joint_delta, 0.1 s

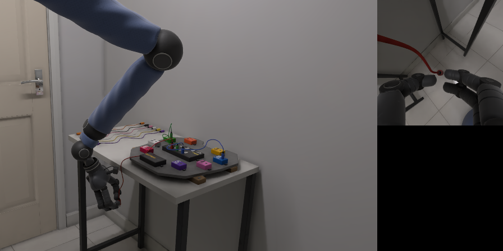R joints 60 44 -125 103 -40 -61 -55, 534 -365 666, 36 -32 -88, -91 -34 -25, 14, tips 0 -19 159, 15 18 160, -15 17 160. Torso joints 913. Base. Camera -452 -1096 1335, 88 39 -27, 42 -91 6

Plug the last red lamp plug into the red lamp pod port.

R506503494495514508488501t500499499i500501500m500500501 B500500500
